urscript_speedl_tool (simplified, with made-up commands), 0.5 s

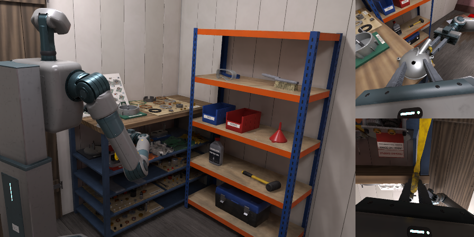R -364 629 1805, -75 4 66, -66 -12 -74, 21. L -466 565 1869, 75 65 12, 15 1 -99, 58. Base. Camera 1470, 1 28 96, 100 -4 0

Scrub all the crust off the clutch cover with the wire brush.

right: speedl(in_tool([-0.001, 0.054, 0.002, 0.00, 0.00, 0.00]), a=5)
right: rq_move(254)
left: speedl(in_tool([0.000, 0.001, 0.000, 0.00, 0.00, 0.00]), a=5)
left: rq_move(140)
set_base([0.000, 0.000, 0.000])
